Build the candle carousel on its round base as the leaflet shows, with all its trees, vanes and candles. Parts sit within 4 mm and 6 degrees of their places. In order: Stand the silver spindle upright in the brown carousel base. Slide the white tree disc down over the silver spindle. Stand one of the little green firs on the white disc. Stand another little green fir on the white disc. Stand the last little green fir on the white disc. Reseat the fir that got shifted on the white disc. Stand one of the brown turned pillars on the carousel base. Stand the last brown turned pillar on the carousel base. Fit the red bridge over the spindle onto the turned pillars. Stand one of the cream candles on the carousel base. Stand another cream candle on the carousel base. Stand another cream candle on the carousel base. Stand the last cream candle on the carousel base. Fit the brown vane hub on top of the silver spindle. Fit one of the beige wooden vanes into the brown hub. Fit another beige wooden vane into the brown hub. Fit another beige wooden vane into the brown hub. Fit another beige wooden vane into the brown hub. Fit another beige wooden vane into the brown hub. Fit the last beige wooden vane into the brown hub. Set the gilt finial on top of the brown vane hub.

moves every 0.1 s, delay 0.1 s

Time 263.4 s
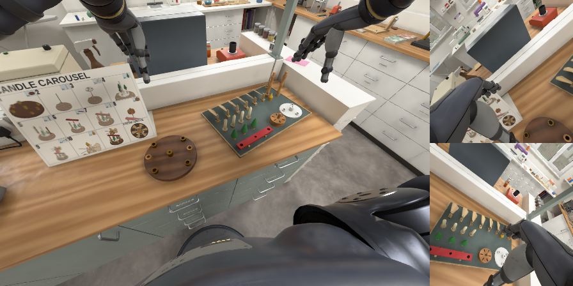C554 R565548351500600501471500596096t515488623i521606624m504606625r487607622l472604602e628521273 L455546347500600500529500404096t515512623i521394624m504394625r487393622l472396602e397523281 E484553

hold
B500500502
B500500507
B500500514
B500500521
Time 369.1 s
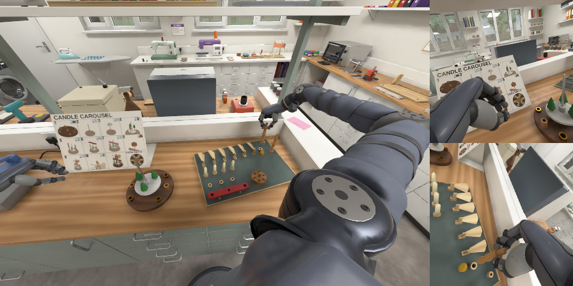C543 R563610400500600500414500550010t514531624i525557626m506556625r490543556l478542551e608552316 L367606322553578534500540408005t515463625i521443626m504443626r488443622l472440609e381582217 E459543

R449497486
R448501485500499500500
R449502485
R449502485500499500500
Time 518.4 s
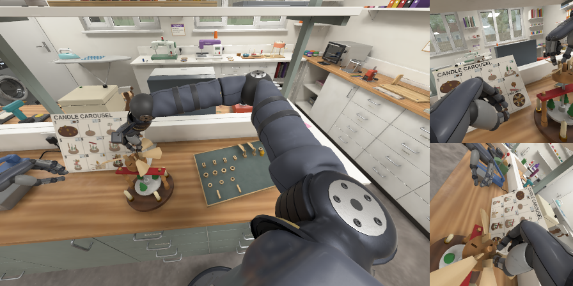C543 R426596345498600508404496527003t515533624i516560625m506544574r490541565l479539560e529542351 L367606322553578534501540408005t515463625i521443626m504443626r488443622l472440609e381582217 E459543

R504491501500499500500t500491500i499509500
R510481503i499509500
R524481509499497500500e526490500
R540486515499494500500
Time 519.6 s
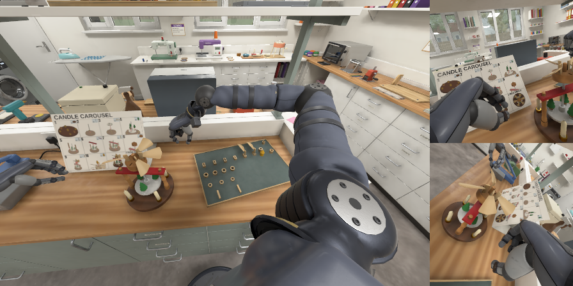C543 R469602361499600505400499506016t515525624i515568625m506544575r490540566l479539560e570549346 L367606322553578534501540408005t515463625i521443626m504443626r488443622l472440609e381582217 E459543

R546522518499493499500
R546521518499493499500
R546522518499494498500
R546522518500494498500
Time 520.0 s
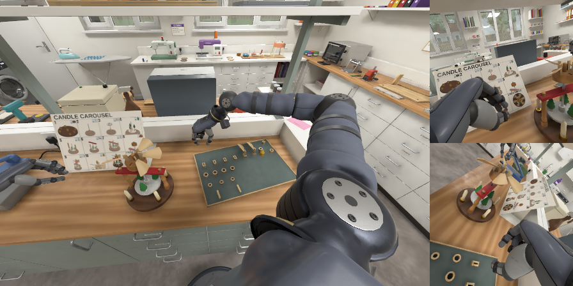C543 R489611369500600503400500497016t515525624i515568625m506544575r490540566l479539560e583553340 L367606322553578534501540408005t515463625i521443626m504443626r488443622l472440609e381582217 E459543

R546522518500493499500
R546522518499493499500
R546522518499493499500
R546522518500493499500
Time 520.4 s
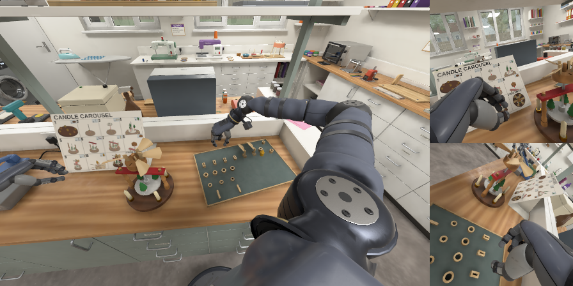C543 R509621377501600502401501487016t515525624i515568625m506544575r490540566l479539560e591555334 L367606322553578534501540409005t515463625i521443626m504443626r488443622l472440609e381582217 E459543

R546522518500493499500
R546521517499493499500
R546521517499494498500
R544522518500494498500
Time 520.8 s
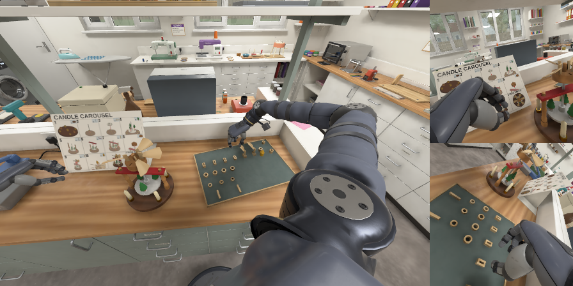C543 R529630385502600501403502477016t515525624i515568625m506544575r490540566l479539560e593556332 L367606322553578534501540409005t515463625i521443626m504443626r488443622l472440609e381582217 E459543

R535520514500495499500
R523518509500496499500
R511511504e495501505
R504504501e498498502
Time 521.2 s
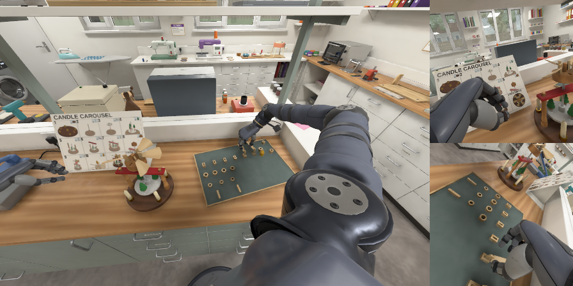C543 R542639390503600501404503471016t515525624i515568625m506544575r490540566l479539560e591558334 L367606322553578534501540408005t515463625i521443626m504443626r488443622l472440609e381582217 E459543

Re499498501
hold
Rt500503500i500498500
R499504501t500506500i500496500
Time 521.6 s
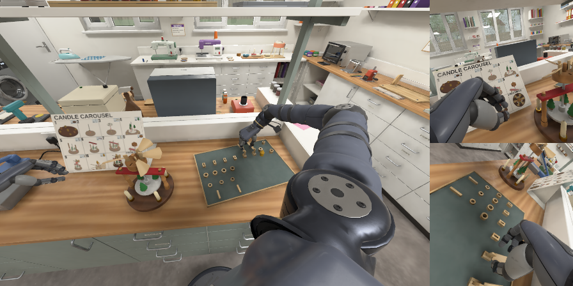C543 R543639390504600501404504471016t515525624i515568625m506544575r490540566l479539560e590558335 L367606322553578534501540409005t515463625i521443626m504443626r488443622l472440609e381582217 E459543

R499509501i500496500
R499512500500501500500t500505500i500496500
R499511500t500504500i500496500
R500509500t500504500i500496500
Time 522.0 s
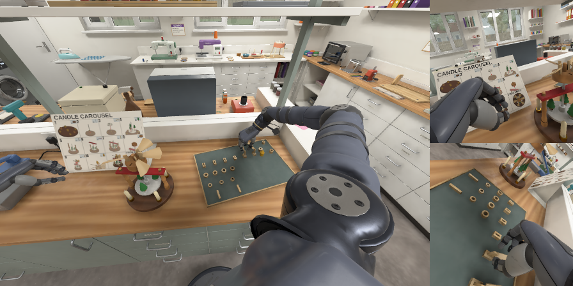C543 R543643390504600501404504471007t515531624i515564625m506544574r490540566l479539560e589559336 L367606322553578534501540408005t515463625i521443626m504443626r488443622l472440609e381582217 E459543

R500506500t500504500i500495500
Rt500504500i501495500
Rt500504500i501495500
Rt500504500i501495500
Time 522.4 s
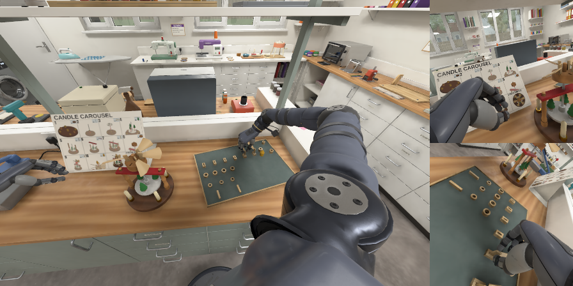C543 R542645391504600501404504471000t515536624i516558625m506544574r490540566l479539560e588560336 L367606322553578534500540408005t515463625i521443626m504443626r488443622l472440609e381582217 E459543

Rt500504500i500495500
Rt500504500i500495500
Rt500502499i500497499
Rt500507497i501493497m500500498r500500498l500500498
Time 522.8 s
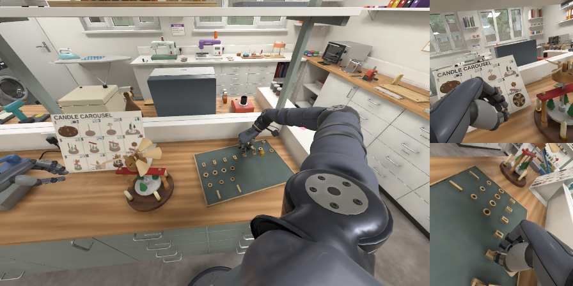C543 R542645391504600501404504471000t515539625i516555626m506544574r490540566l479539560e588560336 L367606322553578534501540408005t515463625i521443626m504443626r488443622l472440609e381582217 E459543

Rt501509496i502491495m500500497r500500497
Rt501511496i501494497m500500497l501500497
Rm500500497r500500497
R500499500t501509497i501492497m500500497r500500497l501501497
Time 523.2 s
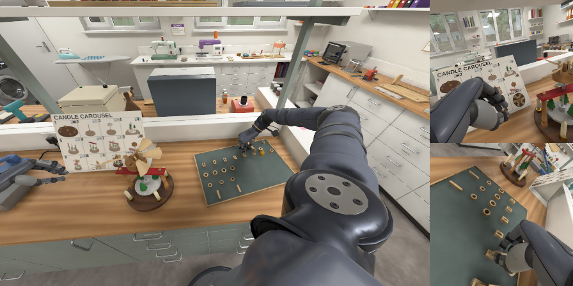C543 R543645391504600501404504471000t515539624i516554625m506544571r490540563l479539557e588560336 L367606322553578534501540408005t515463625i521443626m504443626r488443622l472440609e381582217 E459543

R500496500t501508498m500500497
R500490500m500500497r500500497l500500498
R500485499m500500497l500500498
R500481499m500500497r500501497l500500498
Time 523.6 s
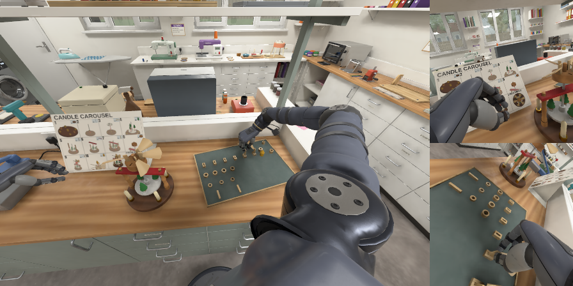C543 R543642390504600501404504472000t515540624i516554626m506544568r490540560l479540554e589559336 L367606322553578534501540408005t515463625i521443626m504443626r488443622l472440609e381582217 E459543

R500479500
R500486500m500500497r500501498l500501498
hold
R500500500
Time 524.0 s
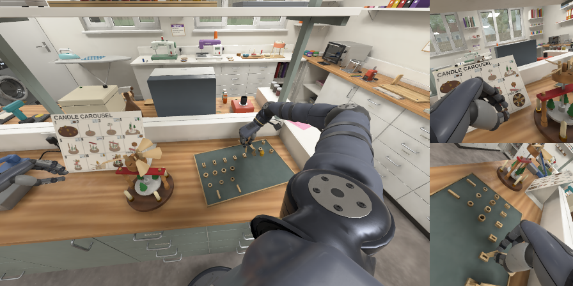C543 R542636391504600501404504471000t515540624i516554626m506544564r490541557l478541552e591557334 L367606322553578534501540409005t515463625i521443626m504443626r488443622l472440609e381582217 E459543

Rm500501499r500502499l500501499
R500499500
R499490499500499500500
R498479499500498501500
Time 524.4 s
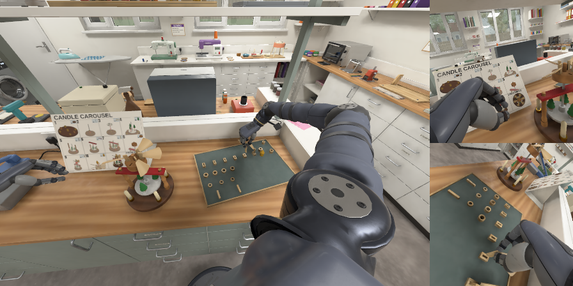C543 R542635390504600501404504471000t515540624i516554626m506545563r490543556l478542551e591557334 L367606322553578534500540408005t515463625i521443626m504443626r488443622l472440609e381582217 E459543

R491467496500497501500
R482459493500496501500
R471461489500495501500
R463468485500495501500
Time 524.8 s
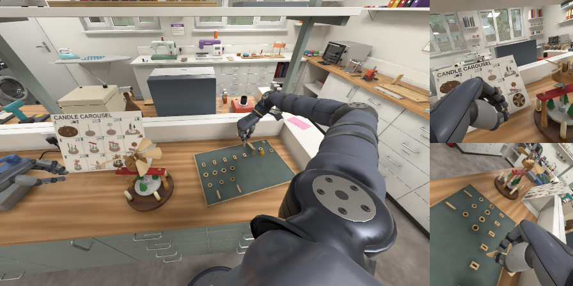C543 R537620389502600502406502467000t515540624i516554626m506545563r490543556l478542551e593555332 L367606322553578534500540408005t515463625i521443626m504443626r488443622l472440609e381582217 E459543

R457475483500495500500
R455479483500495501500
R453481482501496501500
R453482482501496501500e485494512 Le500501500
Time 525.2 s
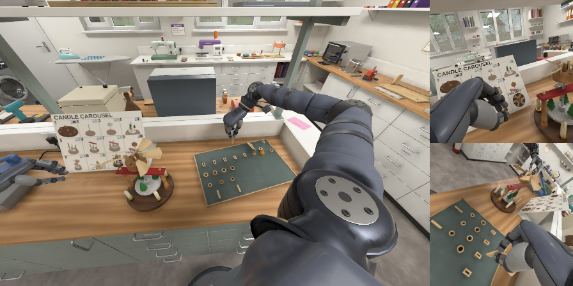C543 R518610381501600502409502460000t515540624i516554626m506545563r490543556l478542551e591554334 L367606322553578534500540408005t515463625i521443626m504443626r488443622l472440609e381582217 E459543

R454481482500496501500e481492513
R454480482500496501500
R454482482500495501500
R454482482500495501500
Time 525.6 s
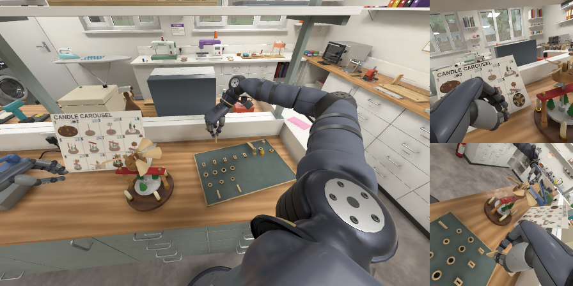C543 R498601373500600503411502454000t515540624i516554626m506545563r490543556l478542551e583552340 L367606322553578534500540408005t515463625i521443626m504443626r488443622l472440609e381582217 E459543

R454482482500496501500
R454481482500496502500e470489513
R454481482501496501500e469490512
R454481482501496501500e467491511
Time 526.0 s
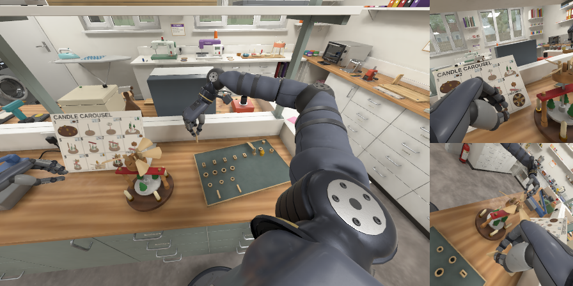C543 R478593366498600503414500448000t515540624i516554626m506545563r490543556l478542551e571548346 L367605322553578534501540408005t515463625i521443626m504443626r488443622l472440609e381582217 E459543

R454482481500495501500e463490510
R454481482500495501500e461489508
R454481483500496501500e460489506
R454481482501496501500e458490504
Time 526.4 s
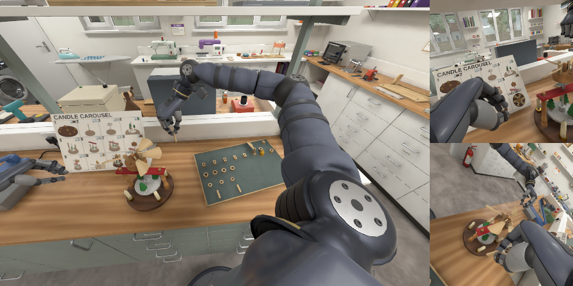C543 R458585358497600504418500442000t515540624i516554626m506545563r490543556l478542551e554544350 L367606322553578534501540408005t515463625i521443626m504443626r488443622l472440609e381582217 E459543

R454481482501496502500e459488501
R454482482500496502500
R454488482501495501500
R454496482501494501500
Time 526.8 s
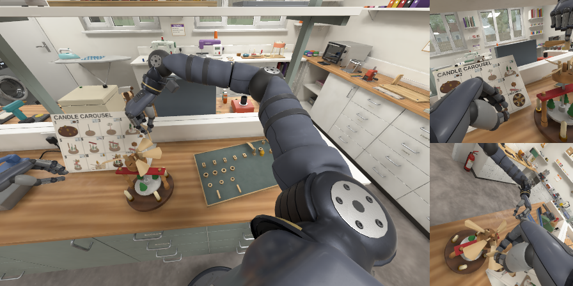C543 R438578350495600504422499437000t515540624i516554626m506545563r490543556l478542551e536539351 L367606322553578534501540408005t515463625i521443626m504443626r488443622l472440609e381582217 E459543

R461513484501494502500
R471530488500494502500e474512496
R484533494500496501500e484513498
R494525498
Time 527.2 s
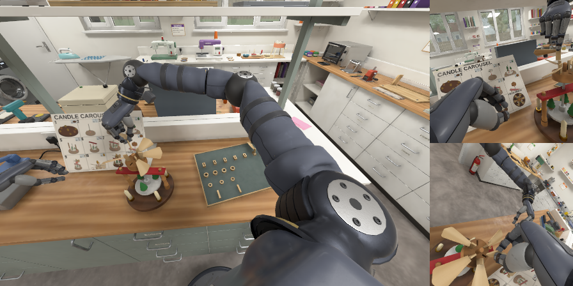C543 R422585344494600504428498430000t515540624i516554626m506545563r490543556l478542551e519541349 L367606322553578534501540408005t515463625i521443626m504443626r488443622l472440609e381582217 E459543

R499514500
hold
hold
R500500499
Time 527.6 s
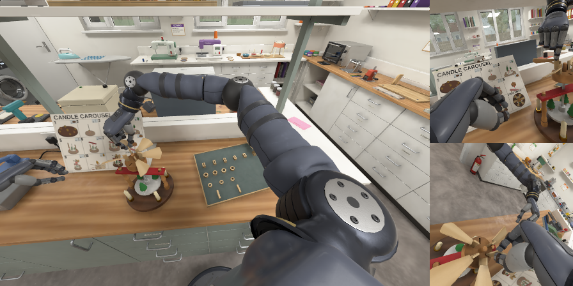C543 R421590343493600504428498430000t515540624i516554626m506545563r490543556l478542551e517545349 L367606322553578534500540408005t515463625i521443626m504443626r488443622l472440609e381582217 E459543

hold
R501501500
R500503500501500501500
R499505500501500502500
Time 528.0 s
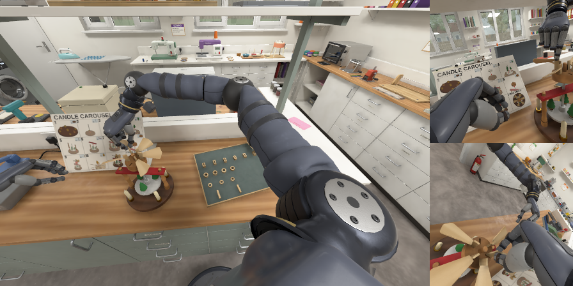C543 R421591343493600504428498430000t515540624i516554626m506545563r490543556l478542551e517545349 L367606322553578534501540408005t515463625i521443626m504443626r488443622l472440609e381582217 E459543

R499505500
R500505500
R500504499
R500503499
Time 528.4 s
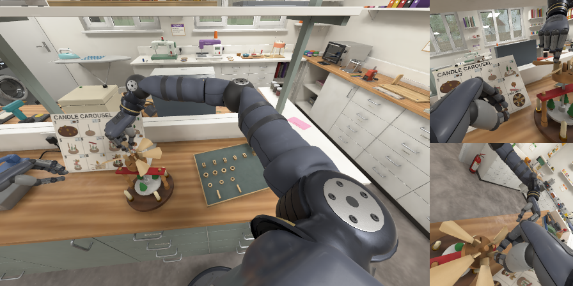C543 R421593343492600505428498430000t515540624i516554626m506545563r490543556l478542551e518546349 L367606322553578534501540408005t515463625i521443626m504443626r488443622l472440609e381582217 E459543

R500501500
hold
hold
hold
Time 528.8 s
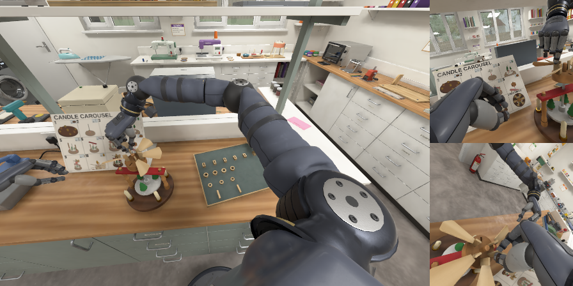C543 R421594343492600505428498430000t515540624i516554626m506545563r490543556l478542551e518547349 L367606322553578534500540408005t515463625i521443626m504443626r488443622l472440609e381582217 E459543

R501502500
R501505500
R500506500
R500505500
R501503501501507500500t501507497i502490496
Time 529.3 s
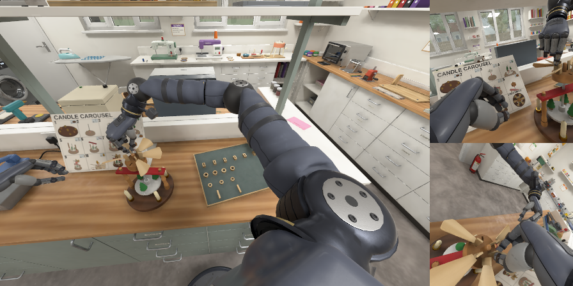C543 R421595343492600505428497430000t515540624i516554626m506545563r490543556l478542551e518548349 L367606322553578534501540408005t515463625i521443626m504443626r488443622l472440609e381582217 E459543

R503501501501514500500
R503499501500517500500e513488502
R503499501500518499500
R503499501500518499500
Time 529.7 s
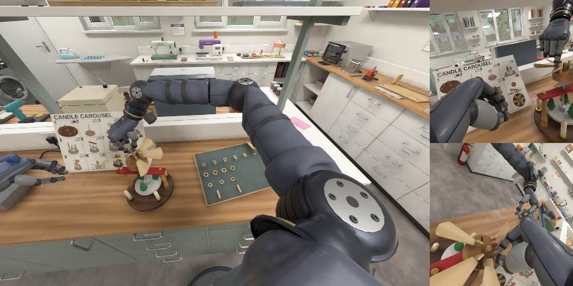C543 R422596344493599507418498443000t515539624i517553625m506545563r490543556l478542551e522545350 L367606322553578534501540408005t515463625i521443626m504443626r488443622l472440609e381582217 E459543

R503500501500518500500
R503500501500518500500
R503499500500518500500
R503499500500518499500e503479496
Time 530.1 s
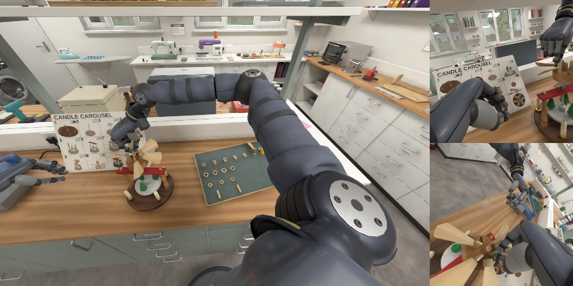C543 R423596344496600509406499467000t515539624i517553625m506545563r490543556l478542551e526540350 L367606322553578534501540408005t515463625i521443626m504443626r488443622l472440609e381582217 E459543

R503500500500518499500
R503500500501518499500
R503500499500518499500
R503499499500518500500i501492497
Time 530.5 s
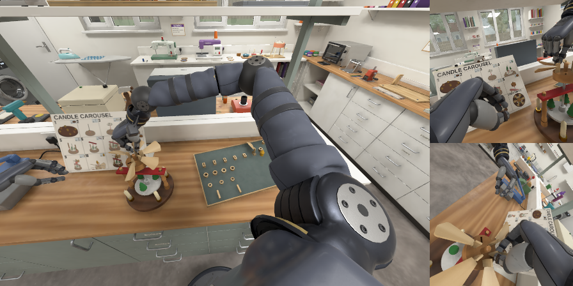C543 R424596345499600510400500493000t515539624i517553625m506545563r490543556l478542551e527532348 L367606322553578534501540408005t515463625i521443626m504443626r488443622l472440609e381582217 E459543

R503499500500518500500
R503500500500518499500
R503500499500518499500
R503500498500518500500
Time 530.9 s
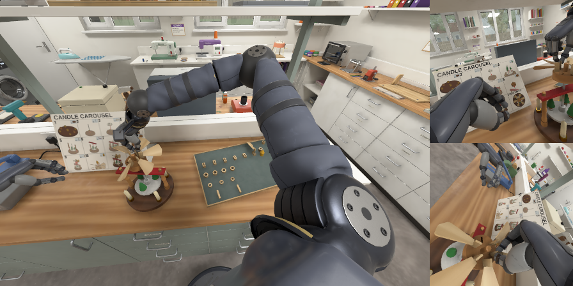C543 R426596344502600509402500520000t515539624i517553625m506545563r490543556l478542551e525526346 L367606322553578534500540408005t515463625i521443626m504443626r488443622l472440609e381582217 E459543

R503500498500519500500e492489494
R504500499500519500500
R503499498500518500500
R503500498500518500500
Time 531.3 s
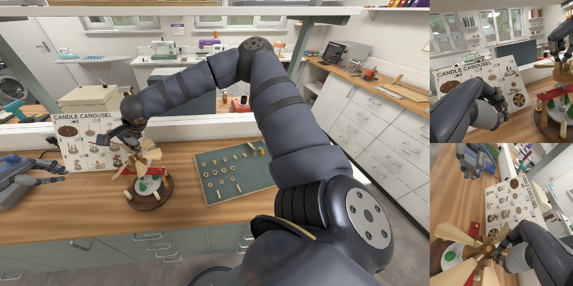C543 R427596344505600508411500546000t515539624i517553625m506545563r490543556l478542551e522522344 L367606322553578534501540408005t515463625i521443626m504443626r488443622l472440609e381582217 E459543

R503500498500518499500
R503500498500518499500
R502500497500518500500e487493493
R502500497500518500500
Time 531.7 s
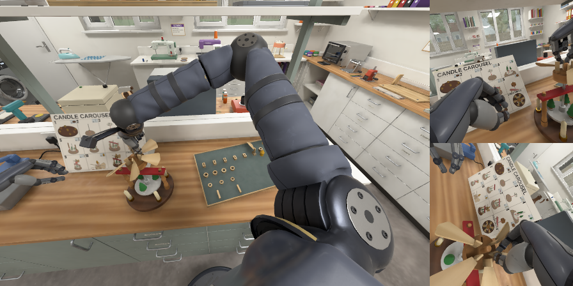C543 R429596343507600506427501568000t515539624i517553625m506545563r490543556l478542551e518520342 L367606322553578534501540408005t515463625i521443626m504443626r488443622l472440609e381582217 E459543

R502499496500517500500
R502499496500517500500
R502500497500518500500
R502500497500518499500e484496491
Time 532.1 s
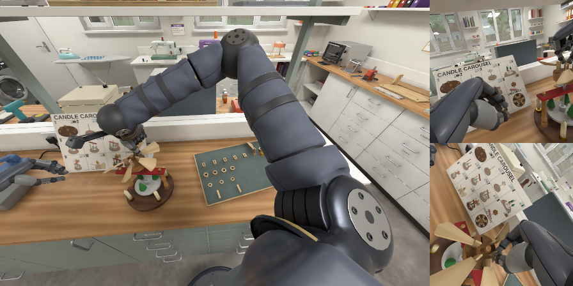C543 R430596341508600504447500585000t515539624i517553625m506545563r490543556l478542551e512518339 L367606322553578534501540408005t515463625i521443626m504443626r488443622l472440609e381582217 E459543

R502500497500517499500
R501499498501510500500
R500500499500503500500
Rt502508498
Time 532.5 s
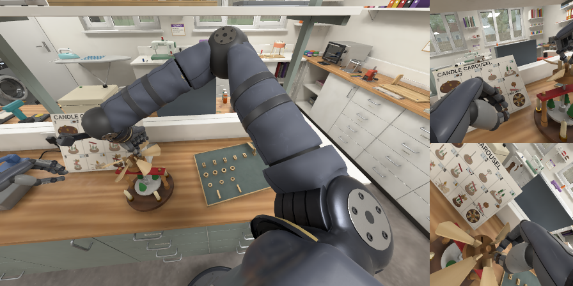C543 R430596340509600503468500595000t515539624i517553625m506545563r490543556l478542551e507517337 L367606322553578534501540408005t515463625i521443626m504443626r488443622l472440609e381582217 E459543

hold
hold
hold
Rt502507498i501493497
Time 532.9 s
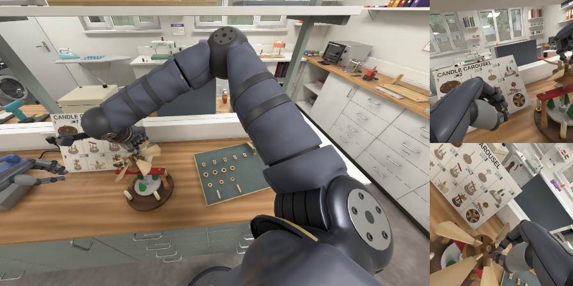C543 R430596340509600502468501595000t515539624i517554625m506545563r490543556l478542551e507517336 L367606322553578534500540408005t515463625i521443626m504443626r488443622l472440609e381582217 E459543

R501500500500499500500t501503499i501497499
Rt500499500i500501500
Rt500498500i500501500
Rt500497500i499502500
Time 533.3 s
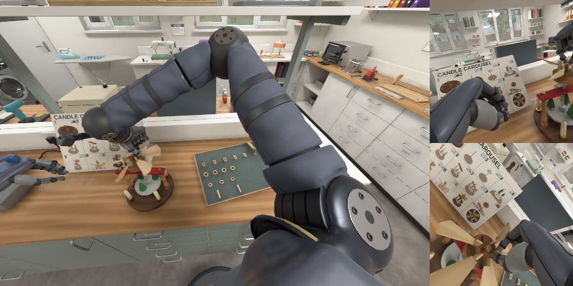C543 R430596340509600502467501594000t515539624i517555625m506545563r490543556l478542551e507518337 L367606322553578534501540408005t515463625i521443626m504443626r488443622l472440609e381582217 E459543

Rt500497500i499503500
hold
Ri500503500m500498503r500500503l500499503
R500500500t500499500i500502500m500499504r500499504
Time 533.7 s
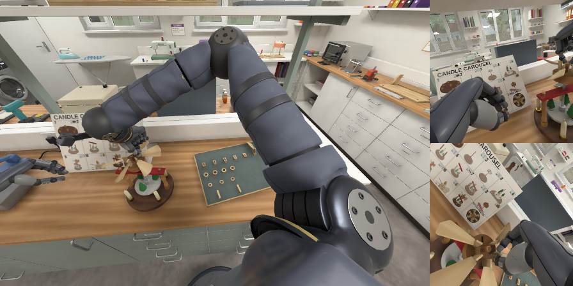C543 R430596340509600502467501594001t515535624i516557625m506545563r490543556l478542551e507518337 L367606322553578534501540408005t515463625i521443626m504443626r488443622l472440609e381582217 E459543

Rm500499507r500498507l501498506
Rl501499503
Rr500501503l500500503
Rm500500502r500500502l500500502
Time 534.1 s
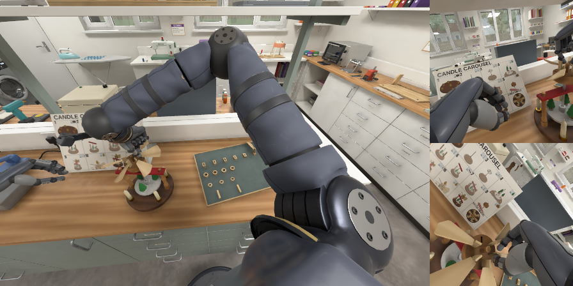C543 R430596340509600502467501594002t515534624i516559625m506543570r490541563l478540556e507518337 L367606322553578534501540408005t515463625i521443626m504443626r488443622l472440609e381582217 E459543

Rm500500502r500500502e501504503
Rm500500502e503515509
Rm500500502r500499501l501500501e505526514
Rm500500502r500499501e504532515
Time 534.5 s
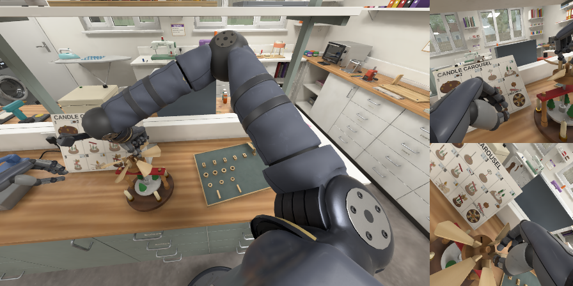C543 R430596340509600502467501594002t515534624i516559625m507543572r490541565l478540558e508520339 L367606322553578535501540409005t515463625i521443626m504443626r488443622l472440609e381582217 E459543

R500500500e505532514
Rl500499501e503532511
R500500499500499500500e502533509
Re502529507
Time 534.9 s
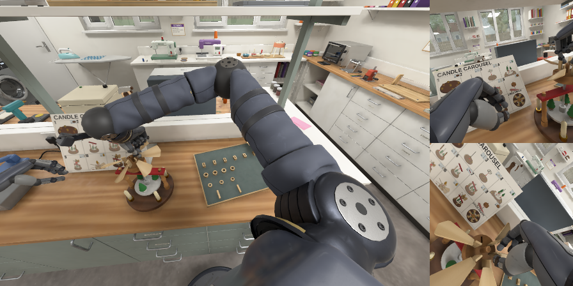C543 R430596340509600502467501594002t515534624i516559625m507543574r490540566l479539559e509534344 L367606322553578534501540408005t515463625i521443626m504443626r488443622l472440609e381582217 E459543

hold
hold
hold
R500500499
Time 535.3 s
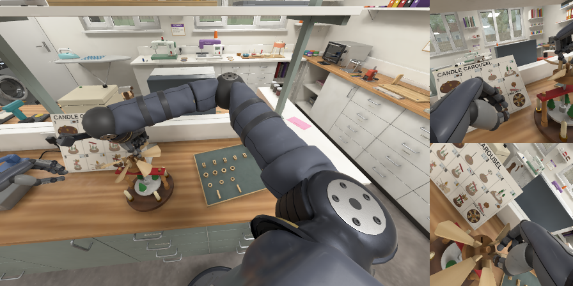C543 R430596340509600502466501594002t515534624i516559625m507543574r490540566l479539560e510541346 L367606322553578534501540408005t515463625i521443626m504443626r488443622l472440609e381582217 E459543

hold
hold
R505490502500499500500t500492500i499508500
R513480505500497500500t500490500i499509500
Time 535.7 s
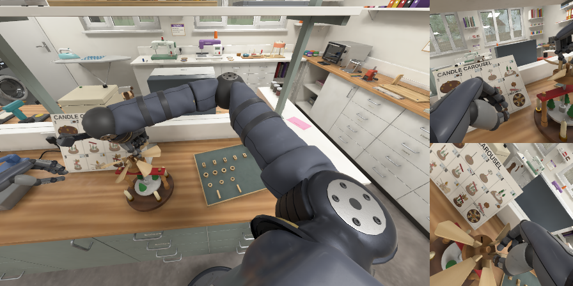C543 R430596340509600502466501594002t515534624i516559625m507543574r490540566l479539560e510541346 L367606322553578534501540408005t515463625i521443626m504443626r488443622l472440609e381582217 E459543

R529480512499491500500i499508500
R543488518499486500500
R550499521499484500500
R550509521498483500500e569509506
